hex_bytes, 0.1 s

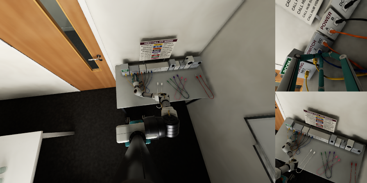R -43 1162 693, -13 25 96, 3 97 -24, 2, tips 0 -6 197, 7 5 199, -5 4 198. Base. Camera 1203, 0 93 36, 100 0 0

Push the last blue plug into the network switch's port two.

80B7FA813800800800FFF80081A7F780080080080C7F67F4800800800
